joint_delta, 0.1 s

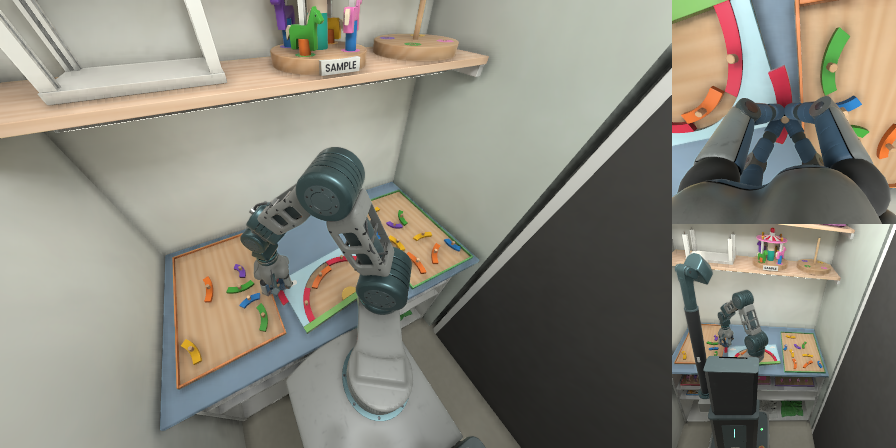R joints 33 -77 21 123 0 37 5, 433 139 85, 0 0 -100, 77 63 0, 7, tips 0 -12 157, 14 0 157, 0 14 158, -12 0 157. Torso joints 570. Base. Camera 12 128 783, 62 -30 -73, -44 -90 0

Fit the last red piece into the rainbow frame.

R525515488521501493555493t500509495i486500493m500484491r514500492 B500500500
